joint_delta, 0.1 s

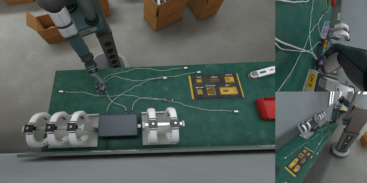R joints -91 57 123 -56 -57, 75 523 93, 50 50 -71, -68 73 3, 5, tips 15 32 124, 16 60 126, 7 45 62. Torso joints 716. Base. Camera -70 923 989, -10 -32 -94, -92 38 -3

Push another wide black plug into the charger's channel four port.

R499500499501501495t502509498i502490497m500499501 B563504571
